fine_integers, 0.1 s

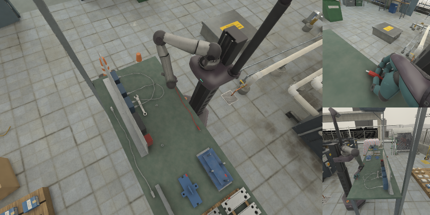R 230 -196 -1, 13 -42 -90, -93 -37 4, 0, tips 17 36 105, 19 56 107, 7 43 69, -10 40 61, -21 40 55. Base. Camera 763 498 1227, -25 -36 -90, -87 49 5
23008,-19594,-117,23341,-15738,5013,0,1749,3566,10461,1913,5646,10733,674,4340,6886,-971,3987,6117,-2060,3969,5495,0,0,0

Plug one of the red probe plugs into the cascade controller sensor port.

22981,-19551,1836,23329,-15729,5023,0,1897,4362,10156,2047,4743,10222,674,4341,6588,-977,3986,5954,-2031,3970,5381,6,2,2
